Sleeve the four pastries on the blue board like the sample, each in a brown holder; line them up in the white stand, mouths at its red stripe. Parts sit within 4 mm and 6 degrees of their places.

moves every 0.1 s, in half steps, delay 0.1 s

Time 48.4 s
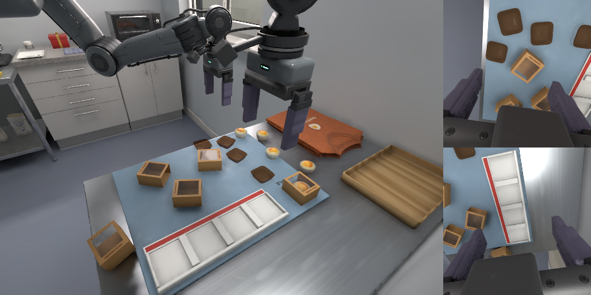C537 R520556332500600500551500414094e497435282 L498576415500600500551500414094e413547427

hold
B501501498
B503504492
B505508484
B507512477
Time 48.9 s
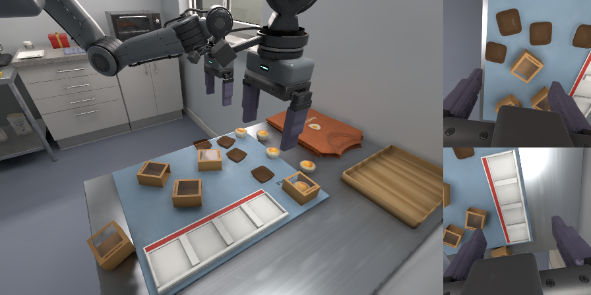C537 R520556331500600500550500413094e496435282 L499576414500600500550500413094e413547428

B510516469
B513520462
B516524455
B518527448
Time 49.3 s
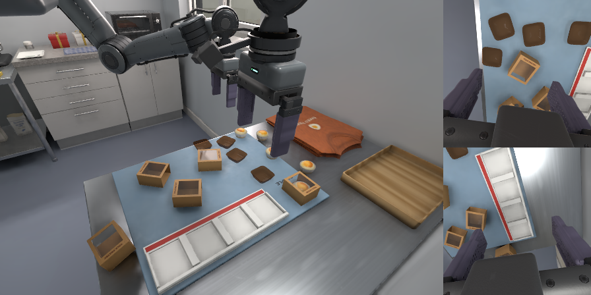C537 R515556326500600500539500408094e485435280 L504576412500600500539500408094e422547436

B520529442
B522532438
B524535433
B526537428
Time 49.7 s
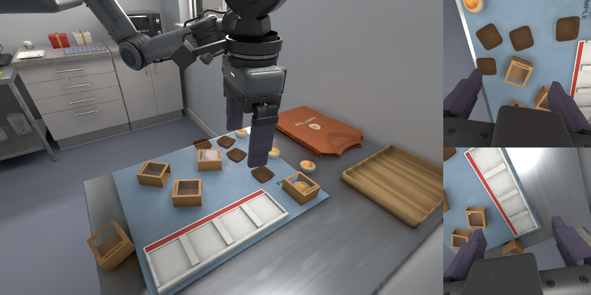C537 R508556321500600500524500403094e473435280 L511576407500600500524500403094e432547443

B527538424
B528539422
B529540420
B529541419
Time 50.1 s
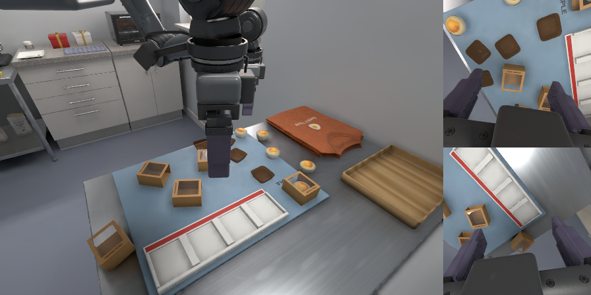C537 R494556316500600500497500400094e448435286 L520576398500600500497500400094e456547454

B529541418
B529541418
B529540420
B529540422
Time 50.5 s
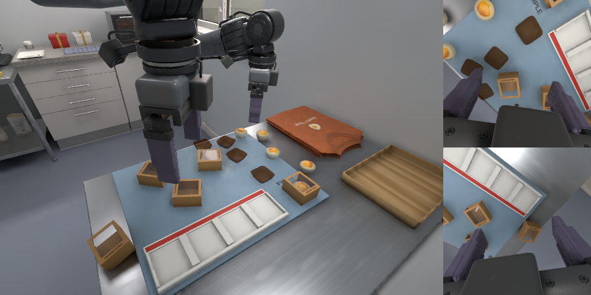C537 R481556314500600500472500404094e428435297 L526576387500600500472500404094e478547458

B528539423
B526537426
B524535430
B523533435
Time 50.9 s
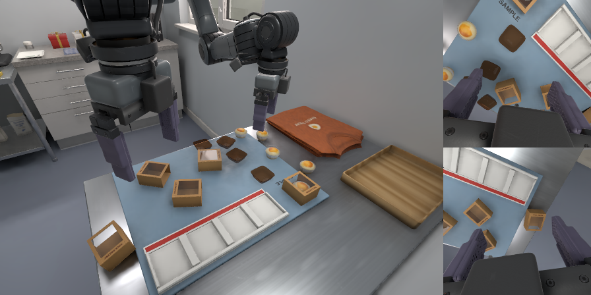C537 R469556315500600500451500413094e414435311 L530576376500600500451500413094e499547456

B521530440
B519528445
B517525452
B514522458
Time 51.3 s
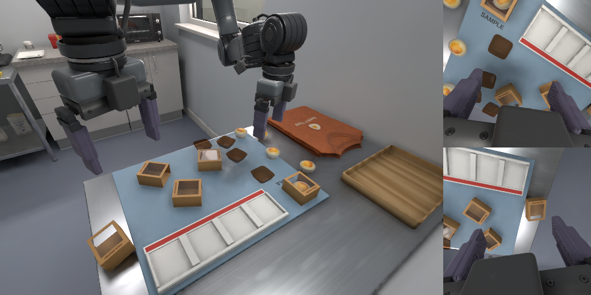C537 R460556318500600500437500423094e405435323 L531576367500600500437500422094e514547451

B512518465
B509514472
B507510480
B504506488
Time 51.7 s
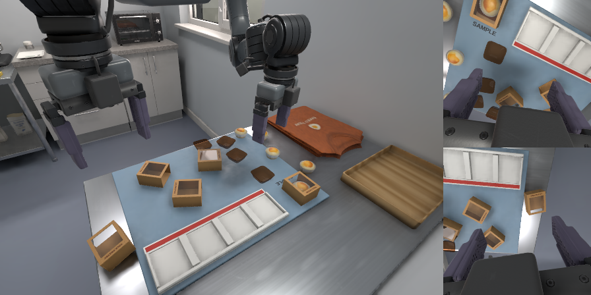C537 R456556320500600500430500429094e401435330 L530576362500600500430500428094e521547448

hold
hold
hold
hold
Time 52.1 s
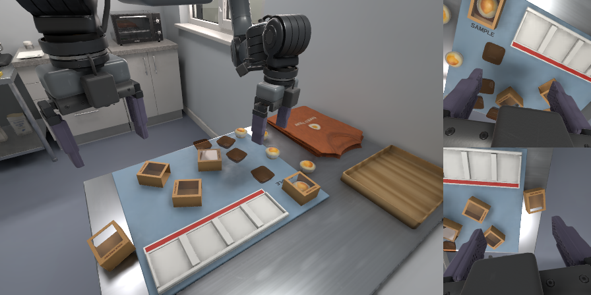C537 R455556320500600500430500429094e401435330 L530576362500600500430500429094e522547447

hold
R500500498
R495500492498502500500
R489502483496504498500
R480506472496506496500e462520501
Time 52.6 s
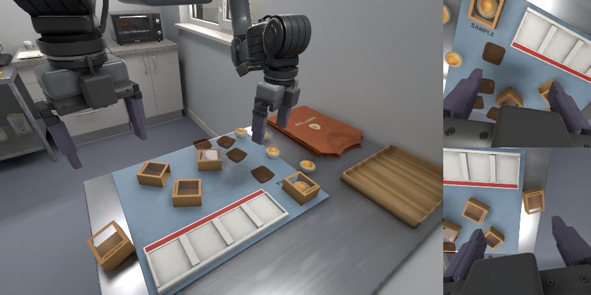C537 R455556318500600499429499430094e401435330 L530576362500600500430500429094e522547447

R469510462494506495500e448532502
R460514457492508495500e442540505
R454520456492510497500e438546507
R446530458492510499500e437556509
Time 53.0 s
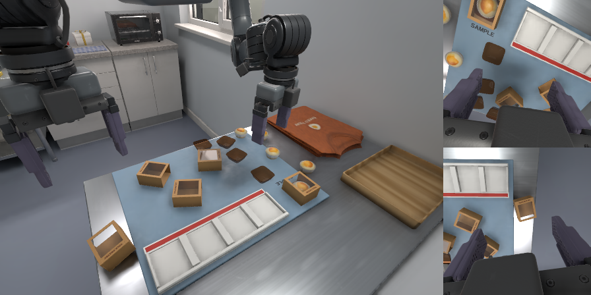C537 R446559309504600493424498435094e387444331 L530576362500600500430500429094e521547448

R443540465492510499500e435568511
R442552475494510499500e435578515
R447562488498506500500e441588517
R454570500500504502500e455594516
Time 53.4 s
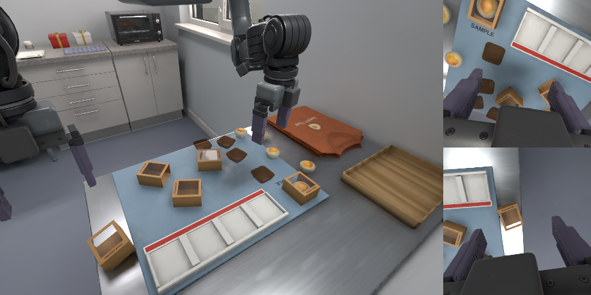C537 R435568303504599489420497440094e376456334 L530576362500600500430500429094e522547447

R465574513502500504500e465596515
R476578524504498504500e475598518
R489576531506496503500e485596517
R497572538508492503500e493588517
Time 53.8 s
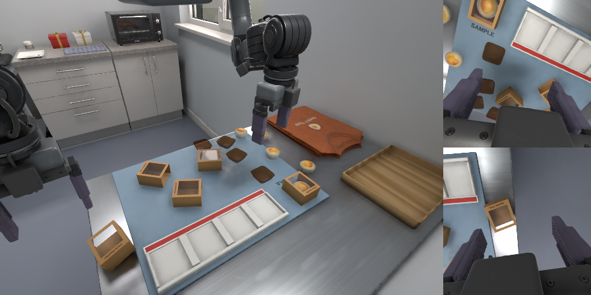C537 R427587308501600493421497439094e367482338 L530576362500600500430500429094e522547447

R509562537506490501500e501580516
R511556537506490501500e507568513
R515544533506490501500e511554509
R514532525504492502500e510540505
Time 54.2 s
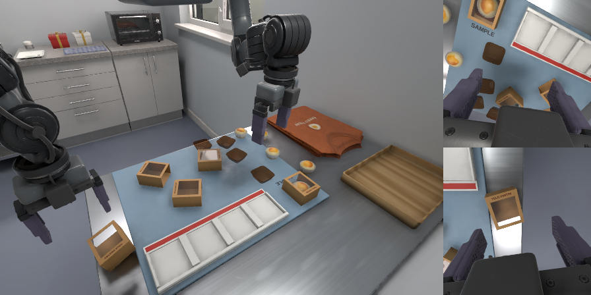C537 R430599316501600499426500433094e368498341 L530576362500600500430500429094e522547447

R509522517502496502500
R505510510502498500500
R500502502
hold
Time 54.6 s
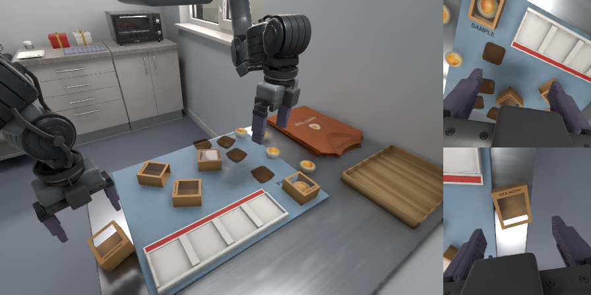C537 R431602318500600500428500431094e369501342 L530576362500600500430500429094e522547447

hold
hold
R500528500502500498490 L507516517500498500478
R502556500505498494500 L515534539500494500500
R505570508511498485500 L526556566500490500500
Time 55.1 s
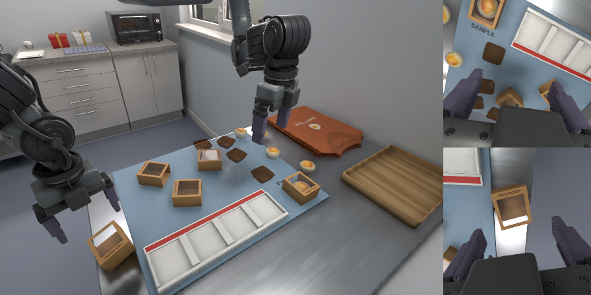C537 R431606318502600501428502431094e370505343 L531578364500600500430500428094e522549452

R506562505512498479500 L533570580500486500500
R502536502507498483500 L535578587500486500500
R500510498501500494500 L536578589500486500500
R500500498 L538578589500486500500
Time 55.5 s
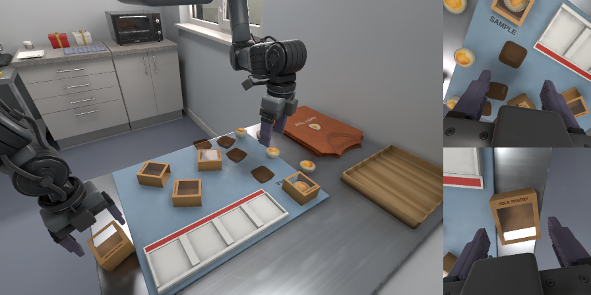C537 R432617319513599508430515430084e370508345 L538594382500600500438500422072e521557471

L538578589500486500500
L536578589500486500500
L533574584500486500500
L528560568502488498500
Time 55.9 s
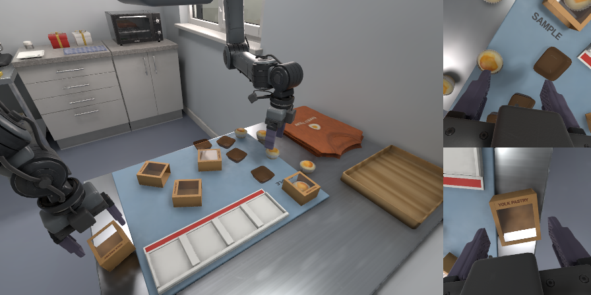C537 R432617319513599508430515431084e370509345 L546611402499600499447499415072e513559487

L520540547502492498500
L512520523
hold
hold
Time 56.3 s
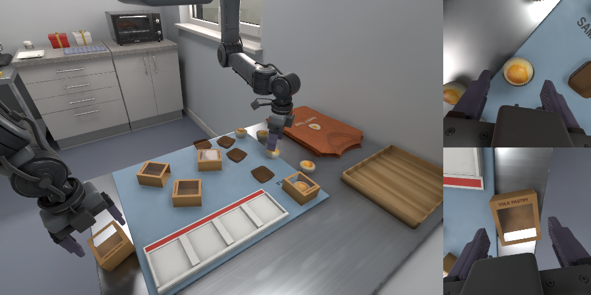C537 R432617319513599508430515431084e370509345 L550618411500600500451500413072e511560491

hold
R502518502500502500500 L498514498
R504536504 L496530496
R506544505500502500500 L498536498
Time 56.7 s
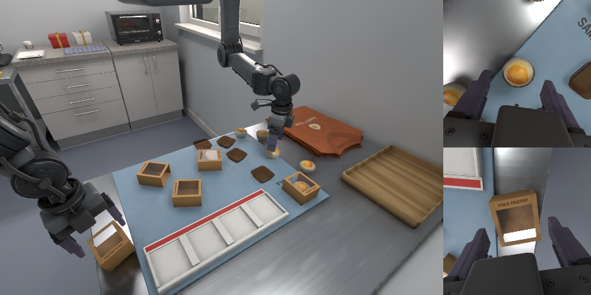C537 R432620319513599508429515431084e371512346 L550621410500600500451500413072e510560490

R506540503500502500500 L500534500498498500500
R504530502 L498526498
R502520502500500500482 L498518500500500500470
R502512502 L500510500
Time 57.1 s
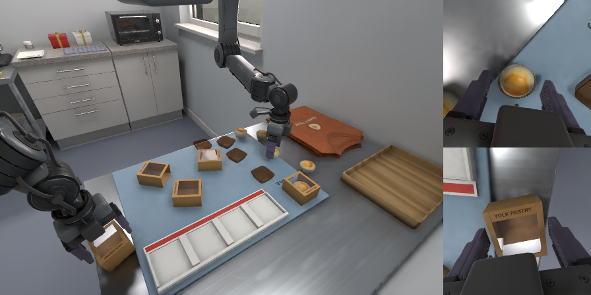C537 R433627320513599508428515432084e373517348 L549627410500600500452500412072e508560488

hold
hold
R498500498
hold
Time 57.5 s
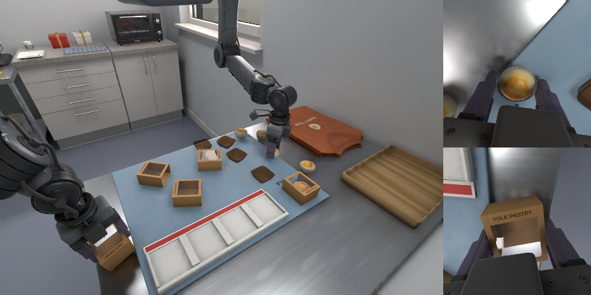C537 R434628320513599508428515432069e374518348 L550628410500600500452500412051e507560488

R500500500500500500496 L500500500
hold
hold
R498480498 L500480500
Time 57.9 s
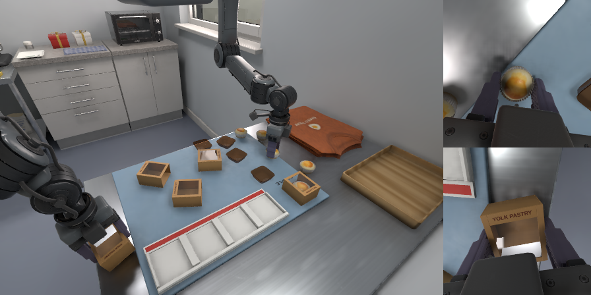C537 R434629320513599508428515432069e374518348 L550628410500600500452500412045e507560488

R496458496 L496458498
R496438494500502500500 L480444496500506500500
R505430492498504502500 L457442496500510500500
R539446487495508510500 L425466494500516500500
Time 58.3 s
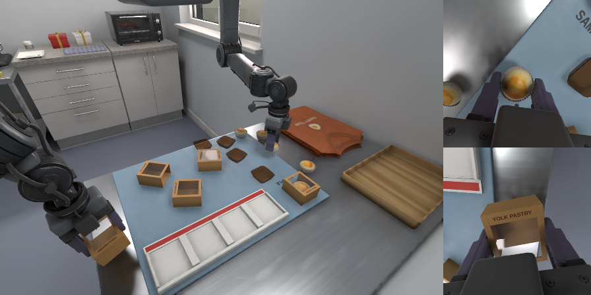C537 R433616318512599507427514433069e370509345 L545617409500600499448500414045e511560492

R575472482493512517500 L403492494500524500500
R597490480493514517500 L399504494502526500500
R603498479493516513500e602552471 L405504492500524500500
R603500481495516508500e603524461 L421504489500518502497
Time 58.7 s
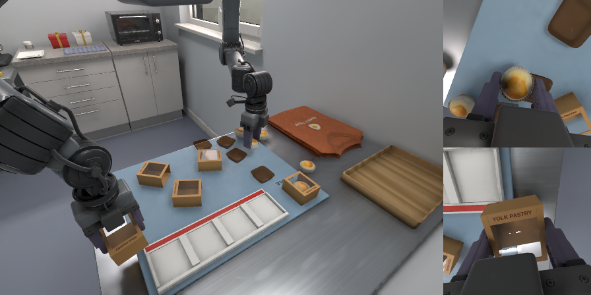C537 R452613314502600501420502441069e387521341 L523617408501600500434501425045e512559497

R597500482498514504500e595508462 L443504493500512502500
R577502486500512502500e576500472 L472502496
R553502492500508500500e553498482 L492500501500502500500
R528502496500504500500e525498490 L498500500
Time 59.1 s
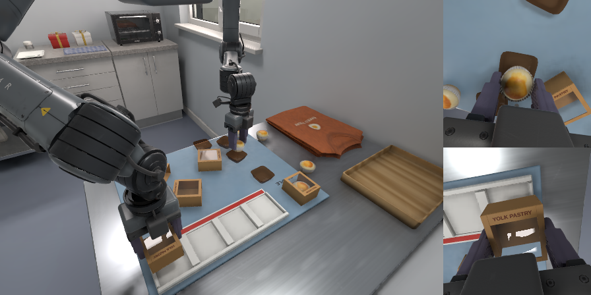C537 R469613311499600500415500448069e404522335 L516617407500600500430500429045e512559496

hold
hold
hold
hold
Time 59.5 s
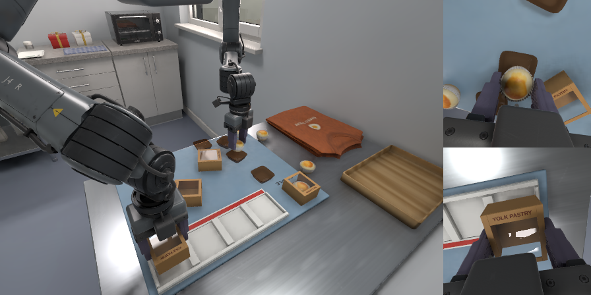C537 R470613311500600500414500449069e405522334 L515617407500600500429500429045e512559496

hold
R498520500 L500516500
R498540500 L500532500
R498548504500498498500 L500538502
R500544502498498498500 L500536500498498500500
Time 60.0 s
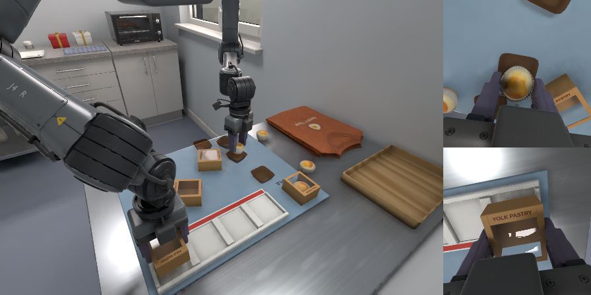C537 R470619311500600501414500448069e406524335 L515622407500600500429500429045e509559496

R500534500 L500528500
R500522500500500500515 L500518500500500500530
R500512500 L500510498
R500506498 L500504498
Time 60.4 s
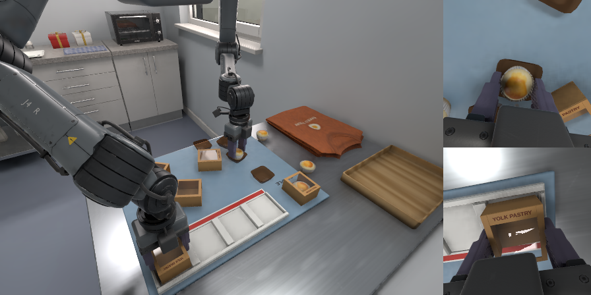C537 R470625311500600500415500448069e407526337 L515627407500600500430500429045e507559495

hold
hold
hold
hold
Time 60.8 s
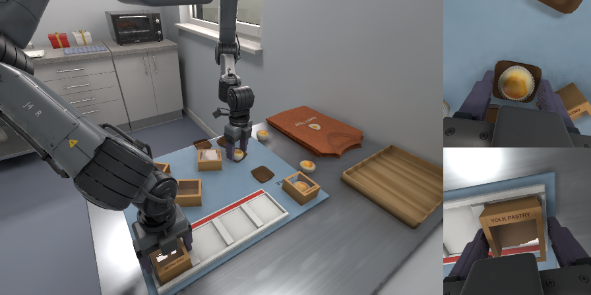C537 R470626311500600500415500448084e407526337 L515627407500600500430500429071e507559495

hold
hold
R500472502 L500480500
R501448512500494500500 L503460508500502500500
R506452548500468500500 L509460537500508500500
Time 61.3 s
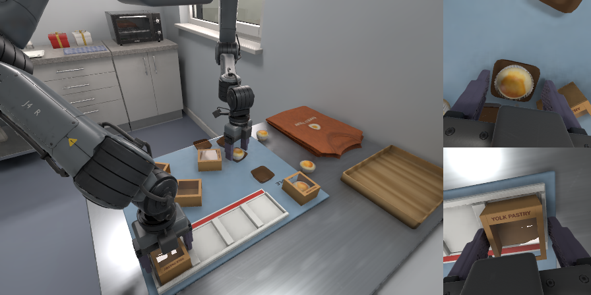C537 R470623312500600500415500448084e407526336 L515626407500600500430500429075e508559496

R510468594500442500500 L514470575500514500500
R512486625500426502500 L517484603502518500500
R511496632500420502500 L519494609502520500500
R515500627502418500500 L521496603500520500500
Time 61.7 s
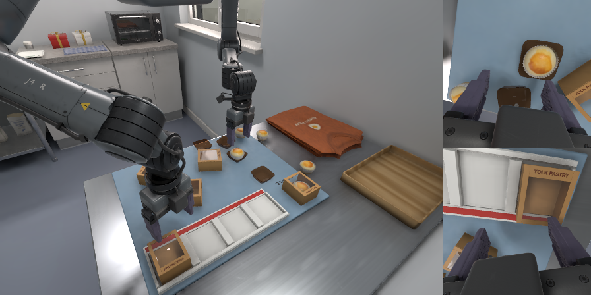C537 R472616333500600499447499415084e403525337 L519619424500600500422500437075e508556516

R514500623502422500500e522504498 L518498597500518500500
R510500599500438500500e528500494 L515500579500514500500
R508500568500456500500e526502496 L510500553500510500500
R503500534500476502500e516502497 L504500524
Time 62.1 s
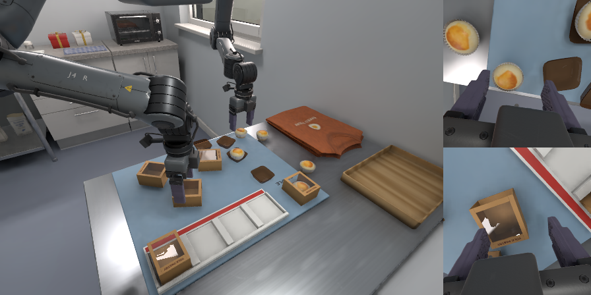C537 R475615357500600500497500400084e407526337 L522618444500600500415500447075e498549530

hold
L502500498
hold
R500504502 L500502502
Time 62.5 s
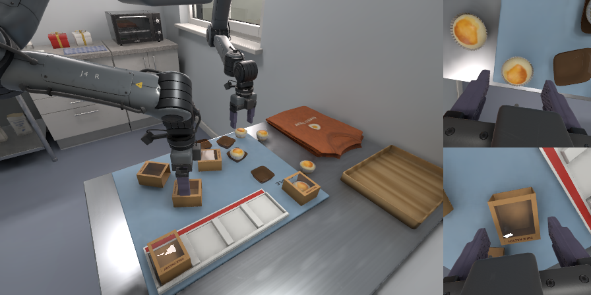C537 R475615359499600500504500400084e409526337 L523618445500600500414500448075e498548531

R500518502 L500514500
R500534500502500498500 L498530498
R500540500 L498536498
R500540500 L498534498
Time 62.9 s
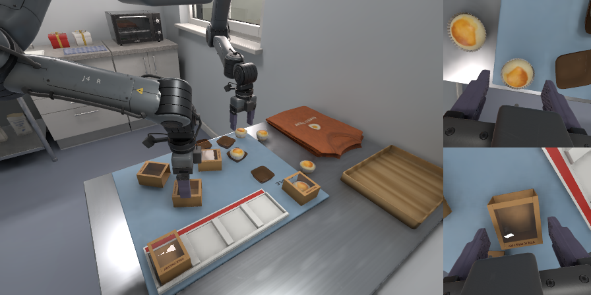C537 R475620360500600501504501400084e408528338 L523623445500600500415500448075e496549529

R502532502 L500526500
R500520500500500500483 L502518500500502500468
R500510500 L500510500
R500504500 L500504498
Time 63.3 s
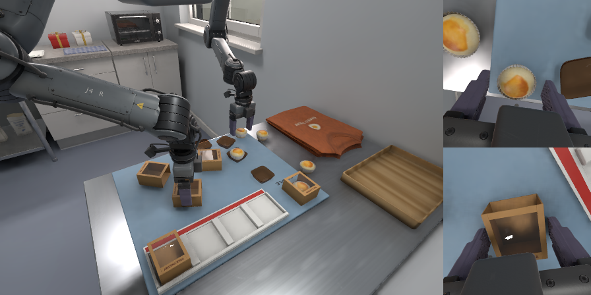C537 R475626360500600501504501400084e408530339 L523628445500600500414500449075e494549528

hold
hold
hold
R500500500500500500496
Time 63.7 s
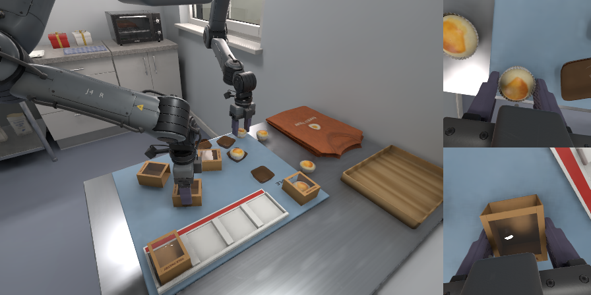C537 R475627360500600501504501400069e408530340 L522628445500600500414500449047e494549527

hold
hold
R500476498 L500478500500500500497
R502452496500496500500 L498456498500498500500
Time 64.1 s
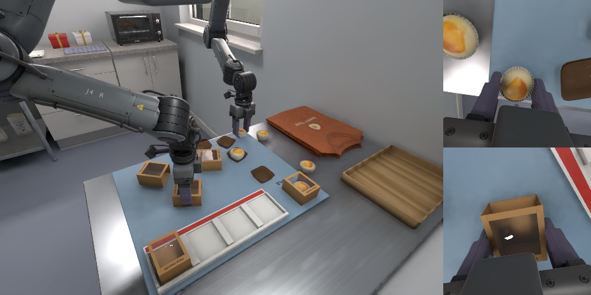C537 R475626360500600501504501400068e408530340 L522628445500600500414500449045e494549527

R507440483500476500500 L486444481500488500500
R512442471500452500500 L467444463500476500500
R518462456500432500500 L447468444500464500500
R522488448498418502500 L436494435500456500500
